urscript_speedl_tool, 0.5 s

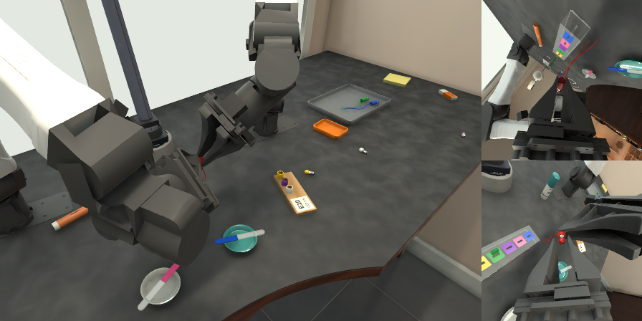R -85 308 392, 40 49 78, 71 -70 7, 23. L -65 323 423, -73 58 -35, 64 44 -63, 13. Camera 447, 0 61 79, 100 0 0

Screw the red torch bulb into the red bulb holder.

speedl(in_tool([0.000, -0.003, 0.002, 0.00, 0.01, -2.12]), a=5) # right
rq_move(178) # right
speedl(in_tool([0.000, 0.000, 0.000, 0.00, 0.00, 0.00]), a=5) # left
rq_move(245) # left
